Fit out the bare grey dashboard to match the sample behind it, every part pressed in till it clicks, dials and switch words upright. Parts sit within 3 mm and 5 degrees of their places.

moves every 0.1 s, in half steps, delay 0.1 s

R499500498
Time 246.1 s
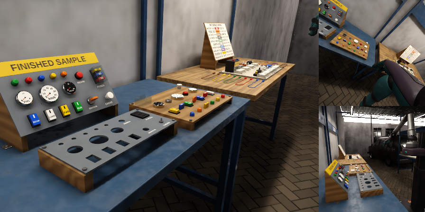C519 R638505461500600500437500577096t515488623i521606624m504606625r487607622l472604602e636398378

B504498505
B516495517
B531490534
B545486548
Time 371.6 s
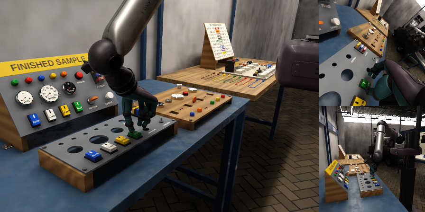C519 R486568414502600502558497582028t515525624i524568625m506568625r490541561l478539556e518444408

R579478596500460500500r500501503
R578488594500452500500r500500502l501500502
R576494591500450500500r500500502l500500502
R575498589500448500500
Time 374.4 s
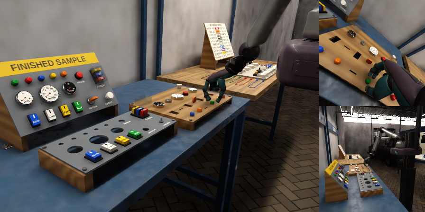C519 R557577500500600499418501558027t515526624i524568625m506568625r490540566l478539559e609444468

R501502497
hold
R501500497
hold
hold
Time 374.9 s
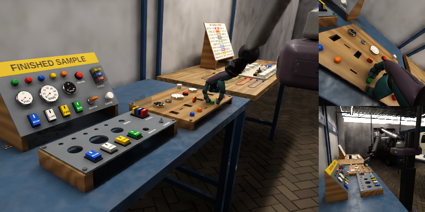C519 R557579500500600500418500558027t515526624i524568625m506568625r490540566l478539559e608445469

hold
hold
R498498496
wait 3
Rt500504500i500496500m500495500
hold
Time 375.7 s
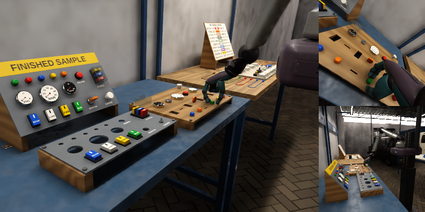C519 R557579500500600500418500558027t515526624i524568625m506568625r490540566l478539559e608445469

Rt500504500i500496500m500495500
Rt500504500i499495500m500495500
Rm500495500
Rt500503500i500495500m500495500
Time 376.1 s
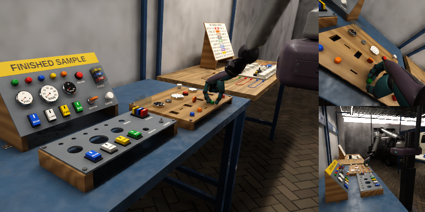C519 R557579500500600500418500558015t515531624i524562625m506561625r490540566l478539559e608445469

Rt500504500i500495500m500495500
Rt500499500i500497500m500499500
Rt500504499i499499499m500498498
Rt501508497i499497498m500496497r500500497l501501498
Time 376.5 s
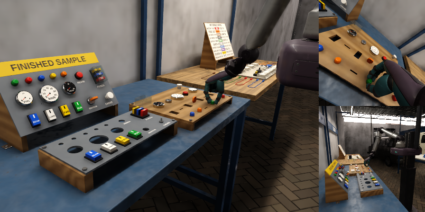C519 R557579500500600500418500558012t515531625i524559626m506558626r490540566l478539559e608445469

Rt501512496i499496498m500495497
R501496497t501511497r500500497l501501497
R501492497i499495499m499494498r500500497
R501484497r500500497l500500498
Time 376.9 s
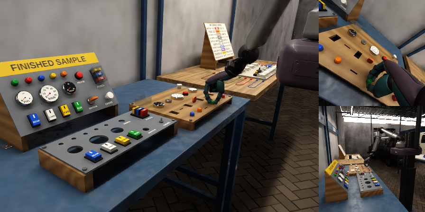C519 R557579500500600500418500558010t515534624i524559625m506558625r490540563l479540557e608445469

R501476497i499494498r500500497l500500498
R501464497r500500497l500500498
R500454496
R493438490r500501497l500501498
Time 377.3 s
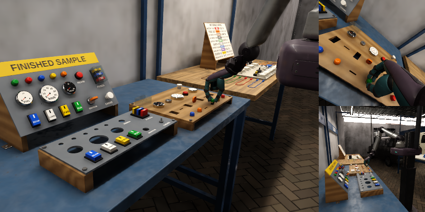C519 R557575500500600500419500558009t515534624i524559625m506557625r490540559l479540554e609441467

R482426480
R453426455
R426436433r500501499l500501498
R403456412500498500500
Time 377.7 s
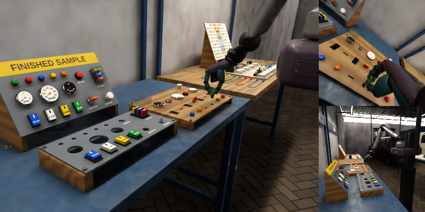C519 R555566498500600500419500558009t515534624i524559625m506557625r490541557l478541552e609434463

R390474403
R387486397t500509497r499501499
R387494397
R387496397
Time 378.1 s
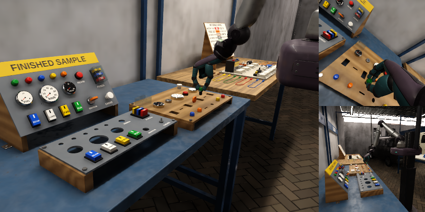C519 R536561482500600500418500557009t515534624i524559625m506557625r490542556l478542551e580424455

R387498396
R387498396
R387498396
R387498396
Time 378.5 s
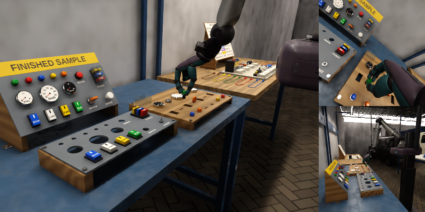C519 R518560467500600500418500557009t515533624i524559625m506557625r490543556l478542551e558423444

R385498396
R384498395
R387500396
R387498396
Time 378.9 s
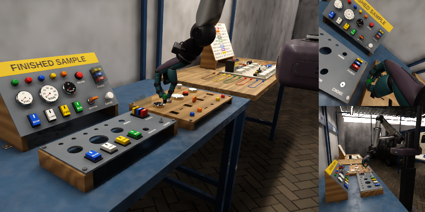C519 R500560451500600500418500557009t515533624i524559625m506557625r490543556l478542551e542423428

R387498396
R385498396
R385498396
R385498396
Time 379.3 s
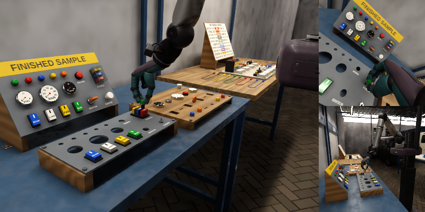C519 R482560436500600500418500557009t515533624i524559625m506557625r490543556l478542551e530425408

R387498396
R387498396
R387498396
R385498396
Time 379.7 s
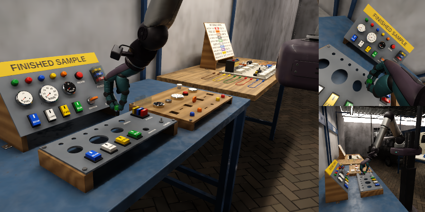C519 R466561422501600500418501558009t515533624i524559625m506557625r490543556l478542551e525430389

R385496396501500502500
R385498396
R390504398
R414518418
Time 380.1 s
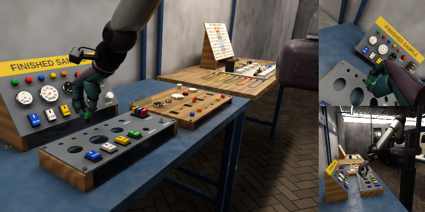C519 R446561405501600500418501558009t515533624i524559625m506557625r490543556l478542551e522450353

R443530442
R471532469
R490528487
hold
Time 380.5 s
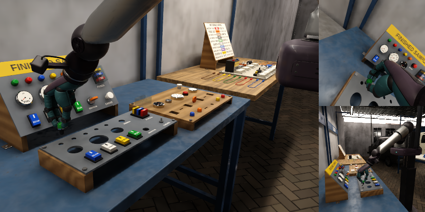C519 R436565396500600500418500558009t515533624i524559625m506557625r490543556l478542551e522462346

R502508499
hold
hold
hold
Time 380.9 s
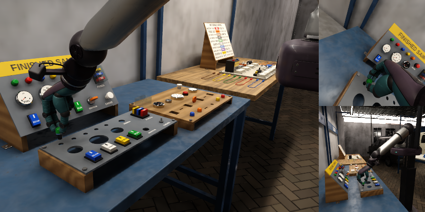C519 R436567395500600500418500558009t515533624i524559625m506557625r490543556l478542551e522463346

hold
hold
hold
R506498504
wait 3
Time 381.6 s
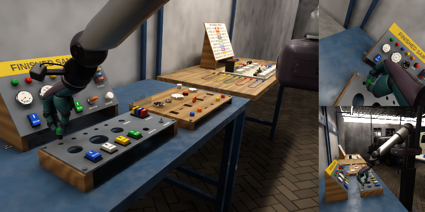C519 R436567396500600500418500558009t515533624i524559625m506557625r490543556l478542551e522462346

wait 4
R500504500
R500512500503500501500
R501518502
R501520502
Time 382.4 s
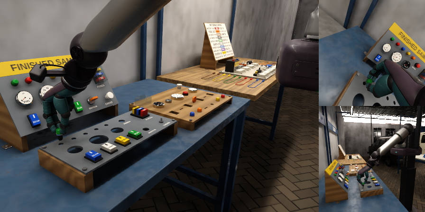C519 R436569396500600501418499558009t515533624i524559625m506557625r490543556l478542551e522464346

R503520503
R503518501
R503512501
hold
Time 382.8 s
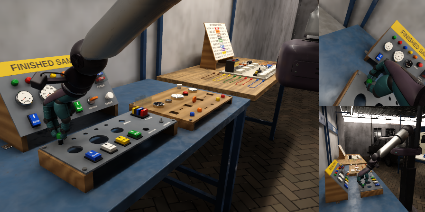C519 R436572396500600501418499558009t515533624i524559625m506557625r490543556l478542551e521467346

R503502501
hold
Rt499509497m501495498
hold
